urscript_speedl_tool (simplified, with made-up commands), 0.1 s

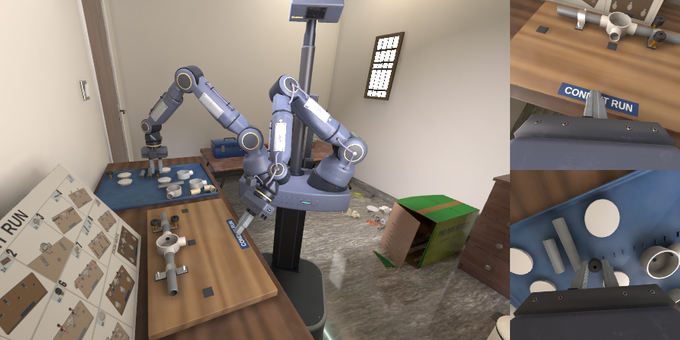R -472 438 1067, 0 100 0, 99 0 16, 25. L -34 442 609, -56 73 -39, -58 -1 82, 0. Base. Camera 478, 1 36 93, 100 -4 0

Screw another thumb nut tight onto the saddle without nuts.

right: speedl(in_tool([-0.004, -0.007, -0.141, 0.00, 0.00, 0.00]), a=5)
right: rq_move(255)
left: speedl(in_tool([0.000, 0.000, 0.000, 0.00, 0.00, 0.00]), a=5)
left: rq_move(254)
set_base([0.000, 0.000, 0.00])
